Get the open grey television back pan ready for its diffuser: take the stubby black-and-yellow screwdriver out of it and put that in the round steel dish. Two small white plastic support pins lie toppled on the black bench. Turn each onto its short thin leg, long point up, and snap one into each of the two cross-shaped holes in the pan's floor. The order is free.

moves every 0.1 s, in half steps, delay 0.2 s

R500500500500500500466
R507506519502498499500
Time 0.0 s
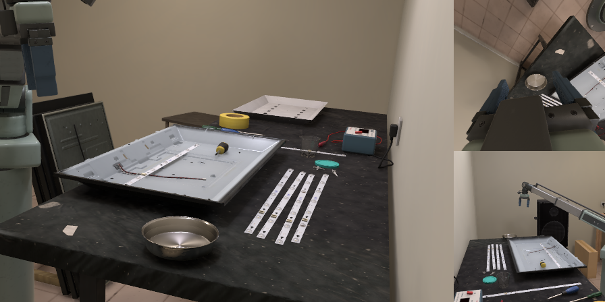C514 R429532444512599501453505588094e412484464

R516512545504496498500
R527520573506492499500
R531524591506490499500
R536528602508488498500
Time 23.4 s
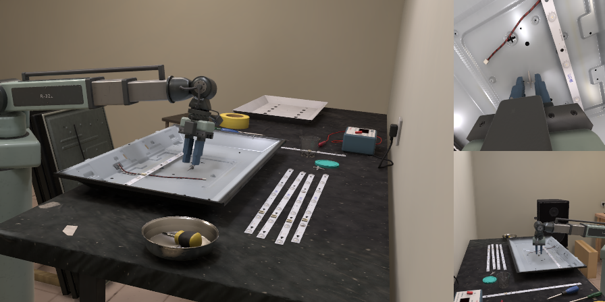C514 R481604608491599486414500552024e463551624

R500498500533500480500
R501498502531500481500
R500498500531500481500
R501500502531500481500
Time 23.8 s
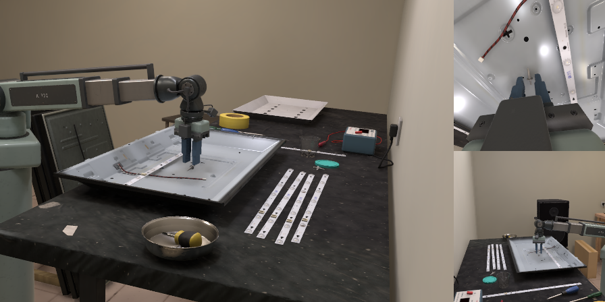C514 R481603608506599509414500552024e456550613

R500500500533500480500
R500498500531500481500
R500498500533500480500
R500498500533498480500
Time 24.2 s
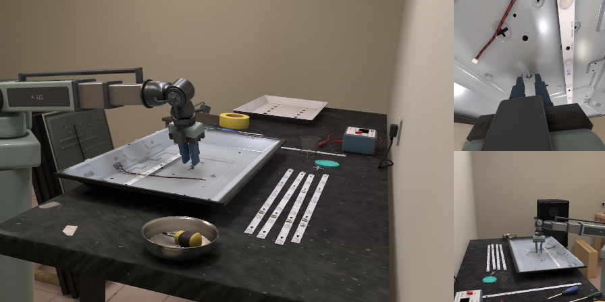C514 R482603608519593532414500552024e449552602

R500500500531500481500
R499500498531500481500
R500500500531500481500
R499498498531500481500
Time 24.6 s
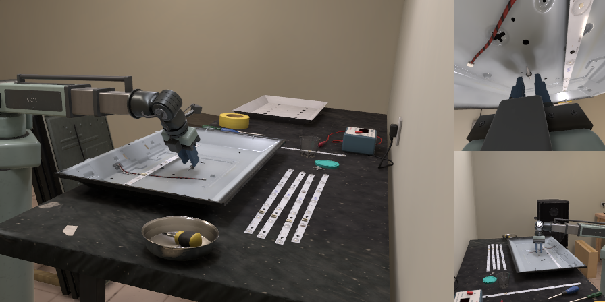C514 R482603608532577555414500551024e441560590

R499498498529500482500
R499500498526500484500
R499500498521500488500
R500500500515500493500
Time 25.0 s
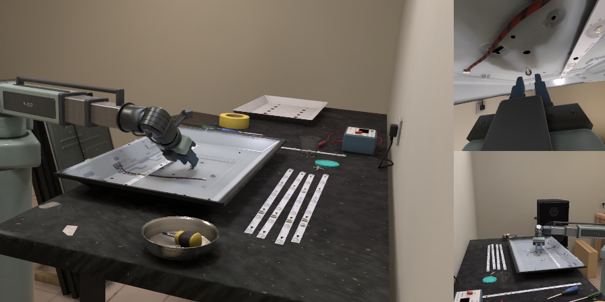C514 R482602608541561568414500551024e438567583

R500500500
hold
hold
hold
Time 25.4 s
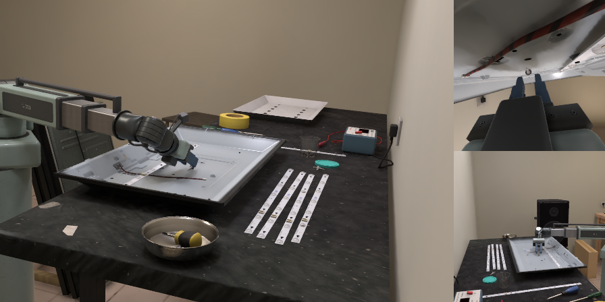C514 R481602608543553573414500551024e436572580

R501504502
R501506502500500500494
R501510502
R500510500
R500510500
R500510500
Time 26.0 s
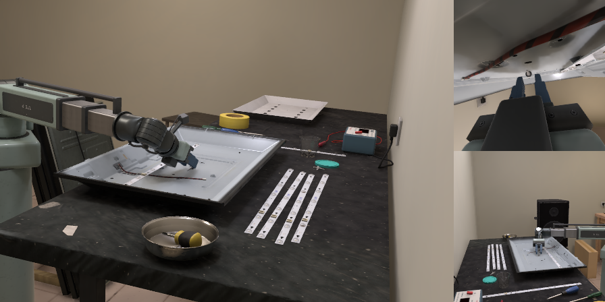C514 R482604608543553573414500551024e436573580

R500512500
R500510500
R500500500
hold
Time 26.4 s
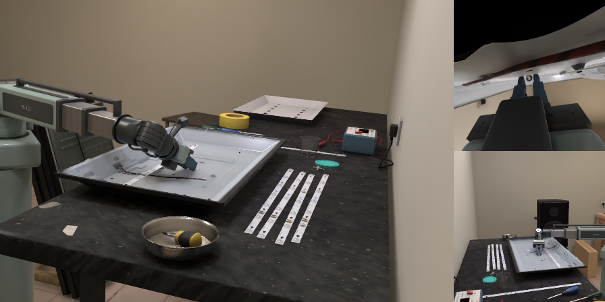C514 R482606608543553573414500551018e436575580

hold
hold
hold
hold
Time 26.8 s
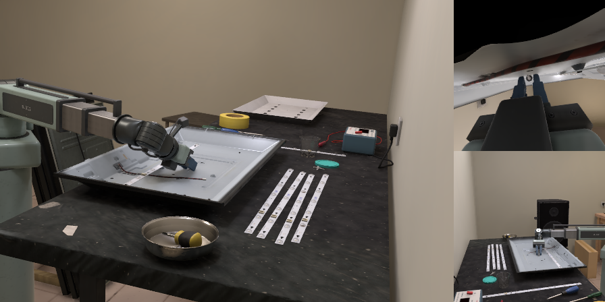C514 R482606608543553573414500551018e436575580

R500500500500500500482
hold
hold
hold
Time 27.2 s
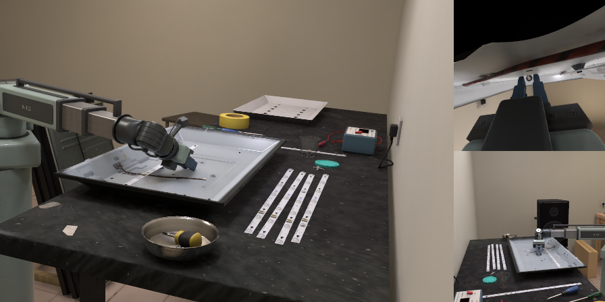C514 R482606608543553573414500551018e436575580

hold
hold
hold
hold
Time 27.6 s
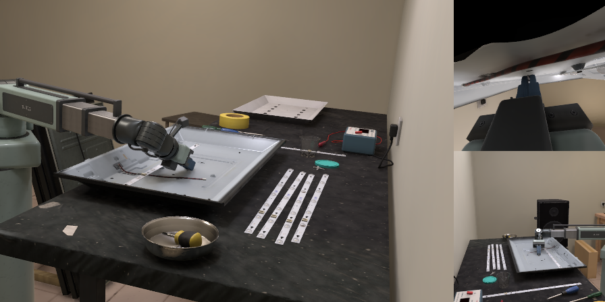C514 R482606608543553573414500551003e436575580

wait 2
R498490496494498496500
R497482495486496493500
R498484490478496490500
R496492486472494487500
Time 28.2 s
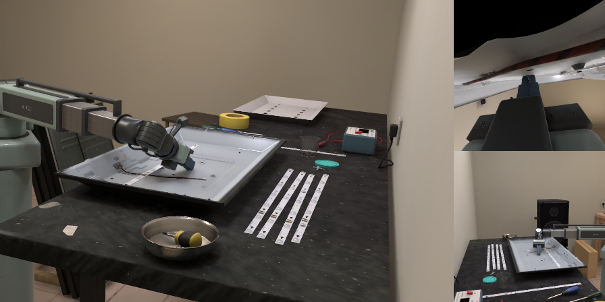C514 R481604608544554572414503550003e436572581

R495496485468492484500
R495496485466490485500
R495496485466490487500
R495496485466490487500
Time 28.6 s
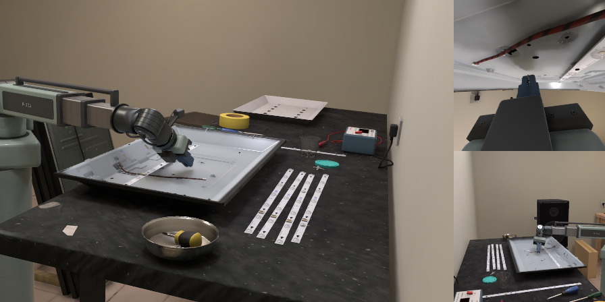C514 R481602605546563563413519545003e434567583

R496496486466490487500
R496498486466490489500
R494496487466490489500
R495496485466488489500
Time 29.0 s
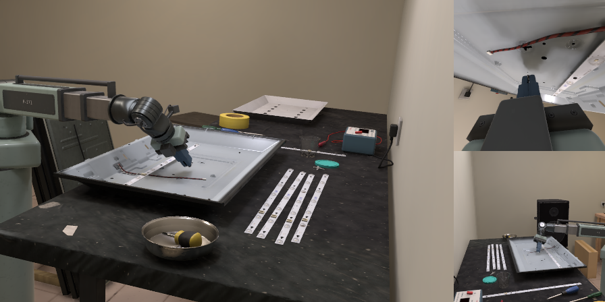C514 R480602602548572549412537531003e431562587

R493496485465488492500
R496496486465488492500
R495496489465488492500
R495498489466486494500
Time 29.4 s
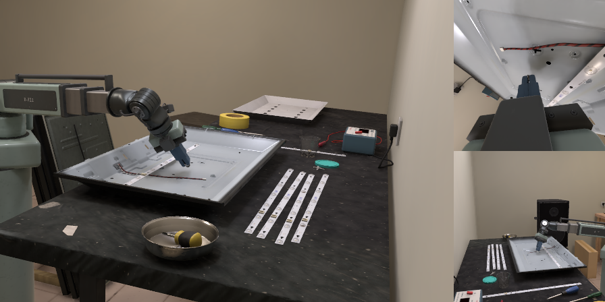C514 R478601599550580532414550510003e428557594

R494498487464486494500
R496496486465488496500
R497496488465488496500
R497496488467486495500
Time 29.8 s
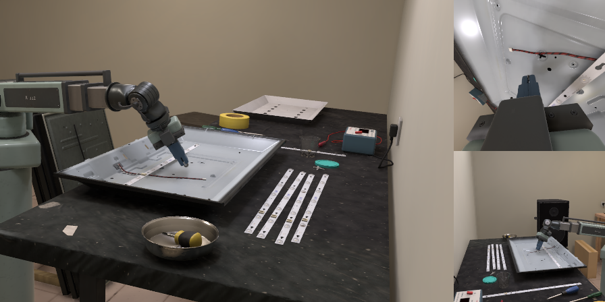C514 R477600596552584516417554487003e426555600

R494496487465486496500
R495498489464486499500
R495498489465486501500
R495498489465488501500
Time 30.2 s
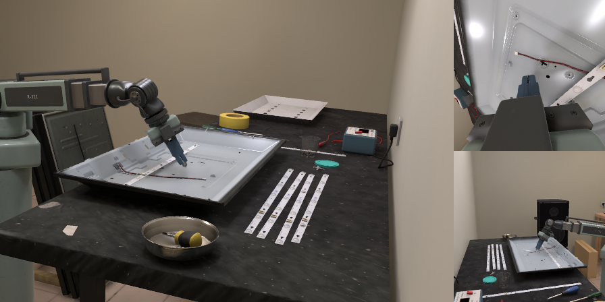C514 R476599594553585502420551469003e424554604

R495498489465488501500
R496500491466486502500
R495500489466486502500
R495500489464488503500
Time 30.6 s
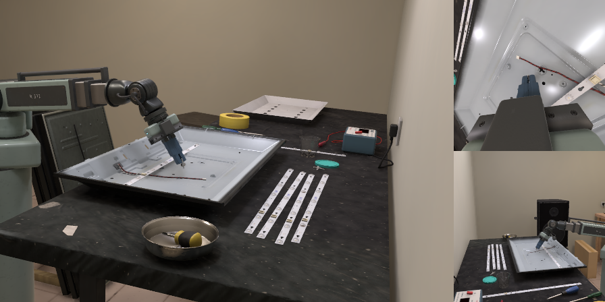C514 R475599591554583483425538446003e422555612

R496498491465488505500
R495498489466488507500
R495500489466488507500
R496504491468490506500
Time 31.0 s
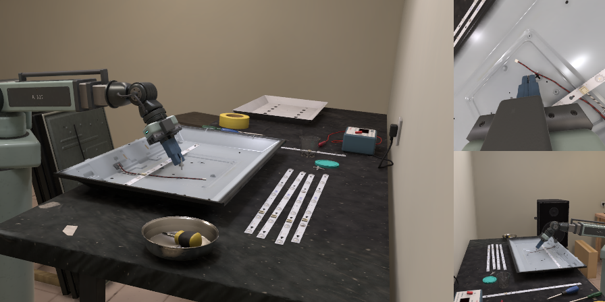C514 R474599589553579469429522433003e421557617

R497510495476494505500
R498514496486496502500
hold
R500502500498498501500
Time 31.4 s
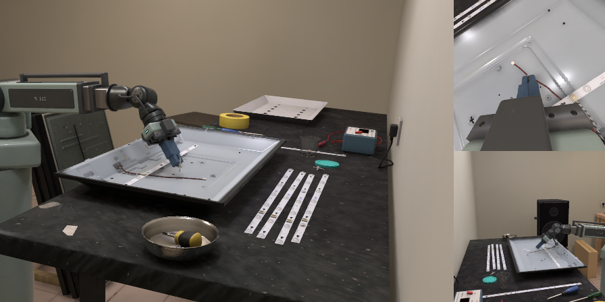C514 R474600587553572456434503425003e420561622

hold
hold
R497506499
R497510499
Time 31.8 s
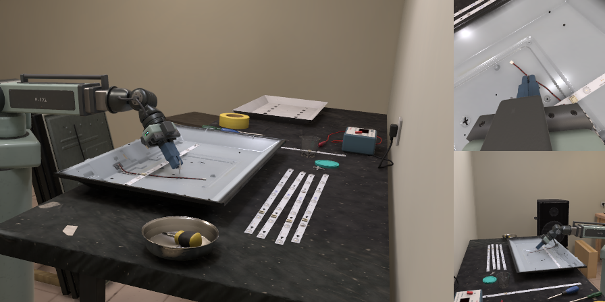C514 R473601587553571454435500424003e420562622

R499512498
R500512500
R500512500
R500514500
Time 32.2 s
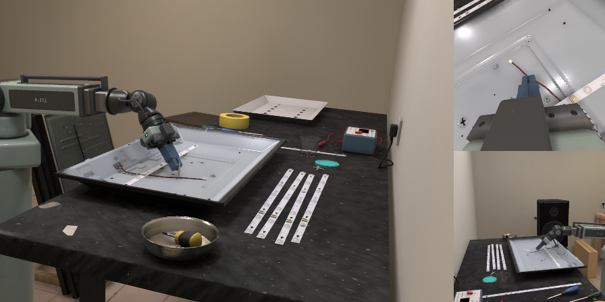C514 R473603587553571454435500424003e419564622

R500516500
R500518500
R499520498
R499520498
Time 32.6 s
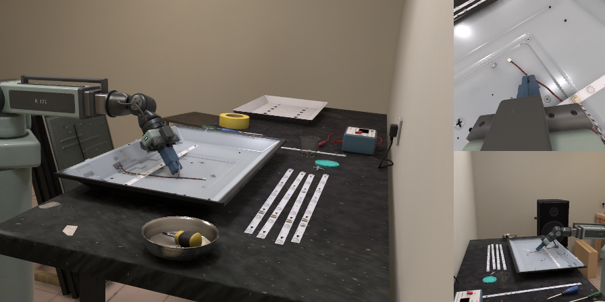C514 R473605587553571454435500424003e419566623

R499522498
hold
hold
R499516498505502506500
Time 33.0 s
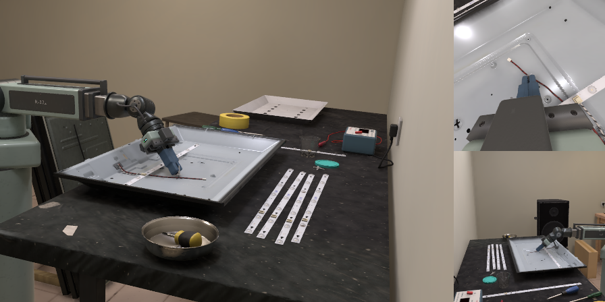C514 R473605587555569453435500424003e418567623

R499508498
R499502498
R499498498
hold
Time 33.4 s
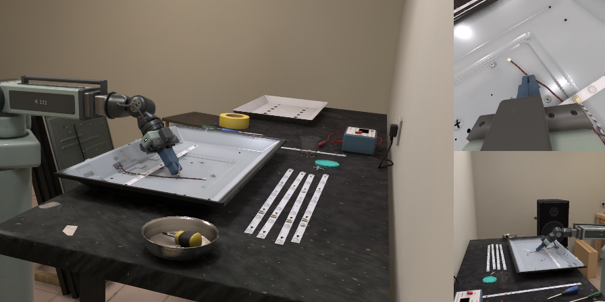C514 R473605587554571454435500424003e419566622

hold
R500500500
hold
hold
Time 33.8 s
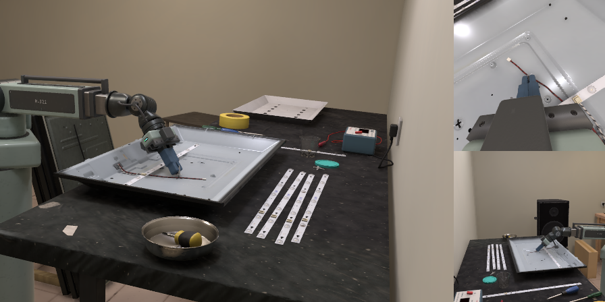C514 R473605587553572455435500424003e420565622

hold
R500500500500500500515
hold
hold
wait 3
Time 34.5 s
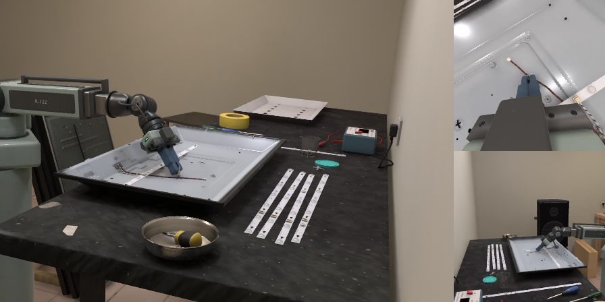C514 R473605587553572454434500425014e420565622

R499492503
R495472509500498500500
R503450516501496502506
R529436524502490508500
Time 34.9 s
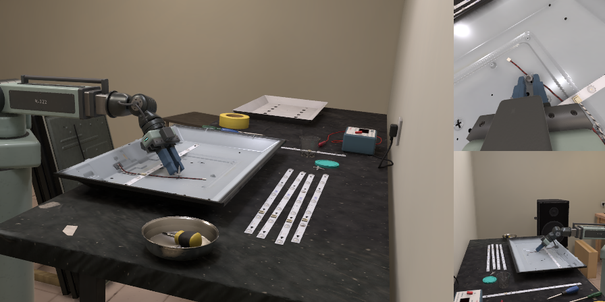C514 R473604587553572454434500424018e419563623

R559434532501482511500
R583446537501478513500
R595466538503478512500
R600482540503478512500
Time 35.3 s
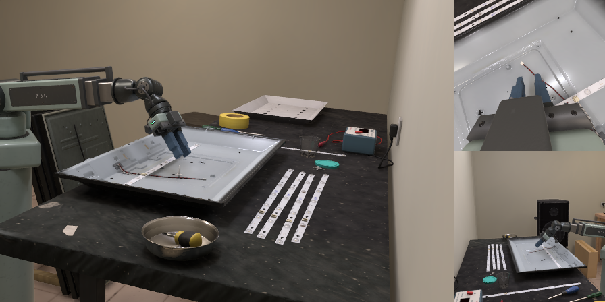C514 R481591593553575460442497419024e430551625

R601492544502478510500
R601498542502478508500
R603500543503476507500
R601502542504478509500
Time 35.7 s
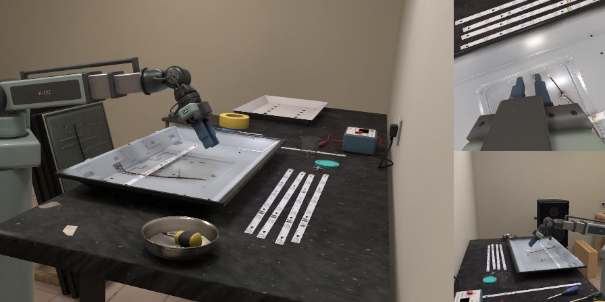C514 R502587602552580470456494410024e452545626

R599502543503478507500
R601502544503476507500
R601500542503476505500
R603500543503476505500
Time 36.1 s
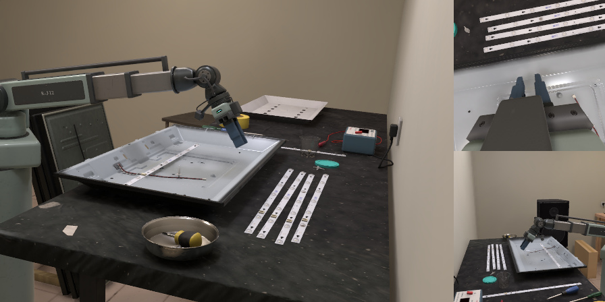C514 R522587610551583479470494405024e468544628

R604500545503476505500
R600500544504476505500
R599500543503476503500
R601502544503476503500
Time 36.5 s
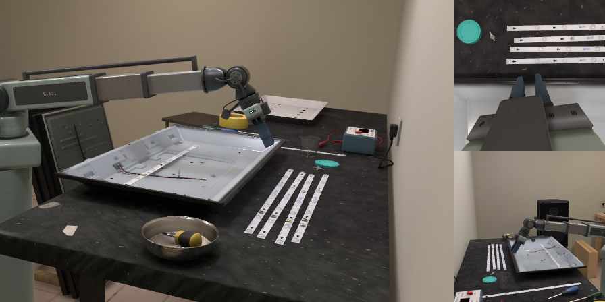C514 R546587620550586491490495401024e496542630

R599504543503476503500
R599512543503476503500
R596522542504476500500
R586538538504478498500
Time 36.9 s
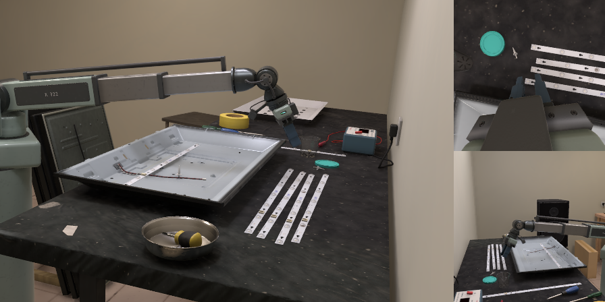C514 R568588630548588502508497400024e519542633

R569546530502480499500
R544544519502486499500
R519532509502494499500
R506516504
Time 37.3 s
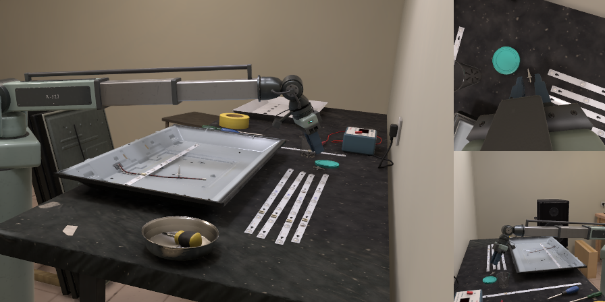C514 R584595637547588510522499403024e532548634

hold
hold
R499514498
R499528498
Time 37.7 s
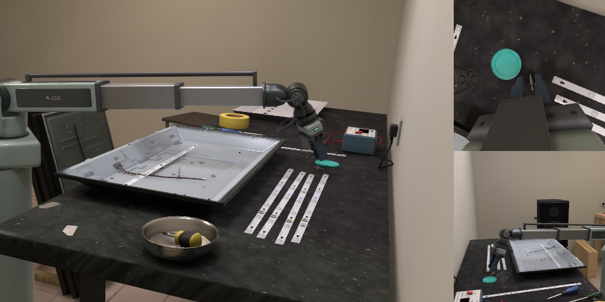C514 R586599638547587512525500403024e534552634

R499532498
R498526501
R500522500
R500520500
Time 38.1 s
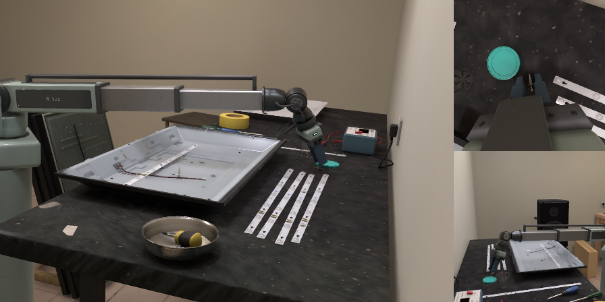C514 R586605637547587512525500403024e534557634

hold
R500504500
R500500500500500500486
hold
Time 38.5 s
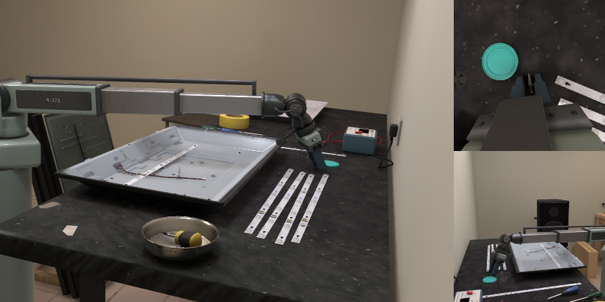C514 R586608638547587512525500403024e534559634

hold
hold
hold
hold
hold
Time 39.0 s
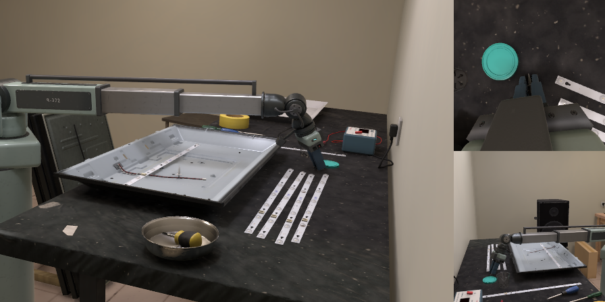C514 R586608638547587512525500403012e534559634

hold
R492480497499496503500
R480456494499490503500
R457436489497480503500
R437430483494470507500
R415440478494464507500
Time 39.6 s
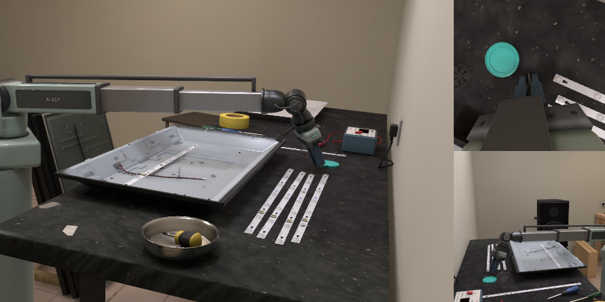C514 R584603637546588513528500404012e533555633

R402458474496462506500
R393478472496462506500
R394492471498464505500
R390498471498464505500
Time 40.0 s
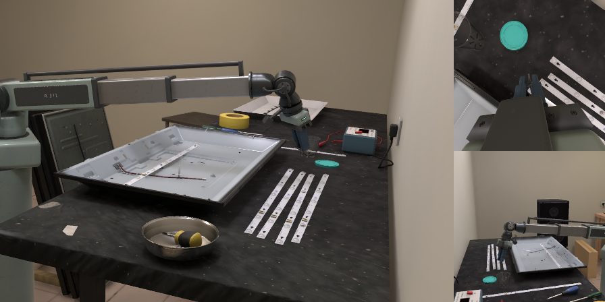C514 R564590632537591521554498416012e517542623

R389500470500464504500
R390500471502464504500
R389500470502464504500
R389500470501464502500
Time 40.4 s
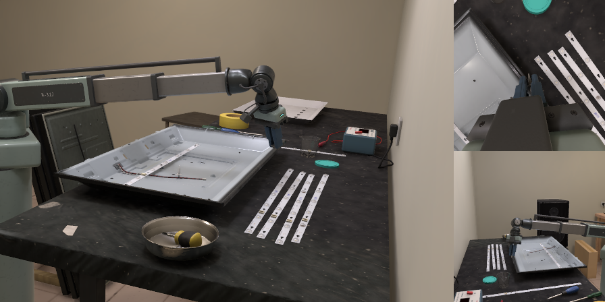C514 R544590626528592528572499431012e504541616

R389500470503464501500
R389500470504464500500
R389502470504464500500
R391508469504464500500
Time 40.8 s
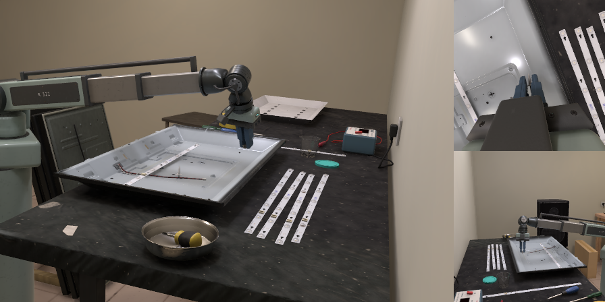C514 R517590619518591537589501455012e481542605

R394518471506462499500
R402538474508462498500
R414554476507466497500
R436558481505474497500
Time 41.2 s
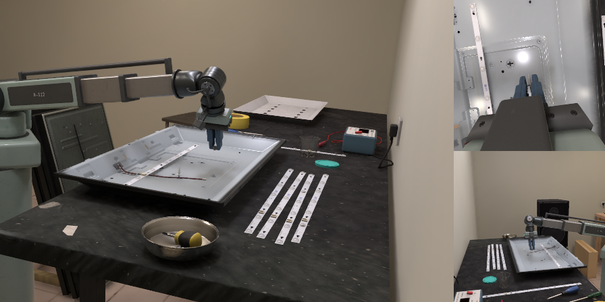C514 R494593613508589544598501481012e465547596

R462552489504484498500
R482540495502492499500
R495524498
R500510500
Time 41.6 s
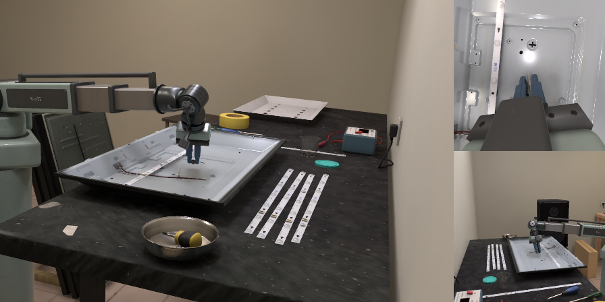C514 R482603610502588548600500497012e459556593

hold
R500500500
hold
R500500500501500502512
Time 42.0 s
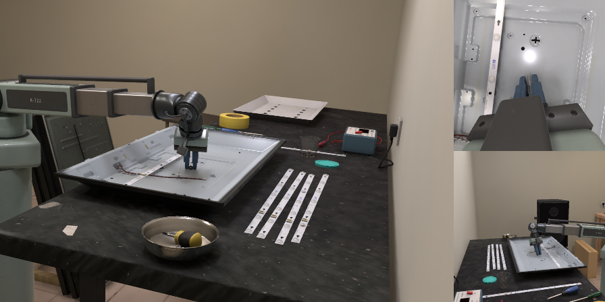C514 R482606609501587548600500498012e458558593

hold
R502500499500500500500
hold
R500500500
hold
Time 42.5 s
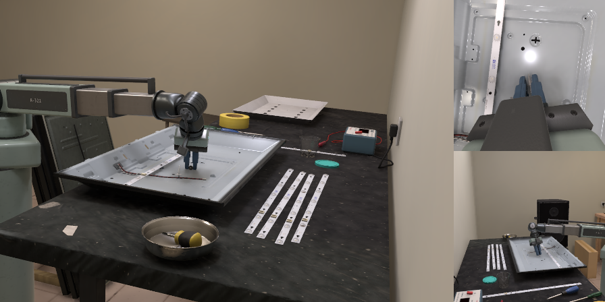C514 R482606609501587549600500498021e459558592

hold
R500498500493500499500
R499494498485500500500
R499490498474500501500
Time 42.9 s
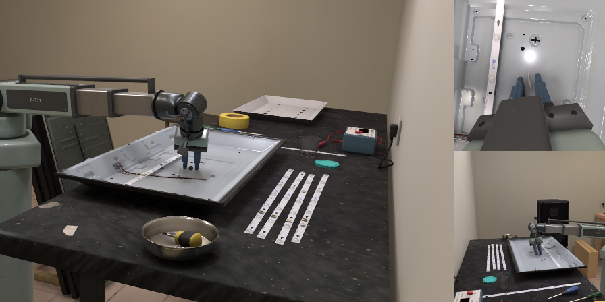C514 R482606609501588548600500498024e459558593

R501490497467500500500
R500492500463500501500
R499496498463500501500
R501498497462500500500
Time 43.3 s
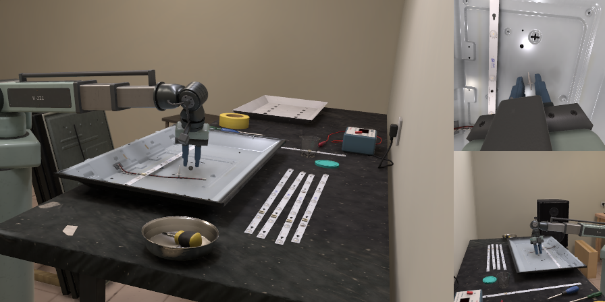C514 R482604609501596529600500498024e458553600

R500498496461500501500
R499498498463500501500
R500496500463500501500
R499498498462500500500
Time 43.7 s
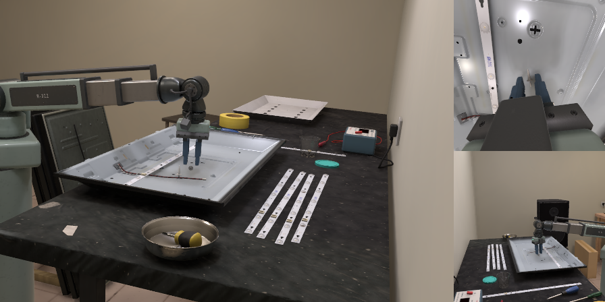C514 R482604608500600498600500498024e458550617

R499498498461500501500
R499498498463500501500
R500498500462500500500
R500498500462500500500
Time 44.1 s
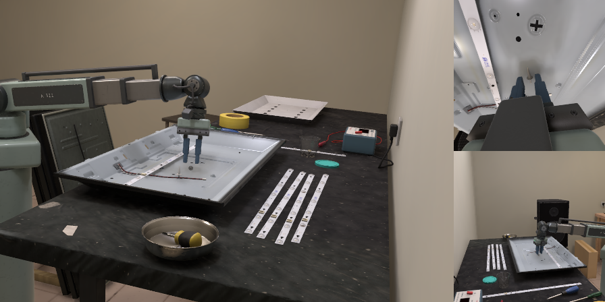C514 R482603608499597474600500498024e458551627

R501498502461500501500
R500500500463500501500
R500500500463500501500
R500498500462500500500
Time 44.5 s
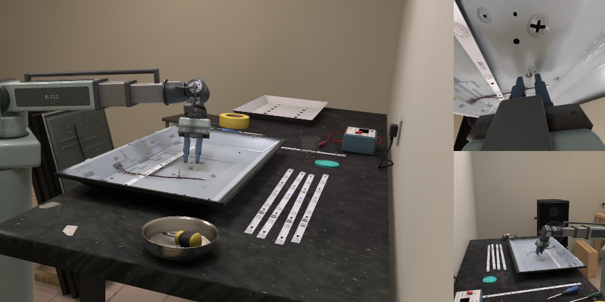C514 R482603608499585448600500498024e458556640

R499498503462500500500
R498498501463500501500
R501500502465500501500
R501500502471500500500
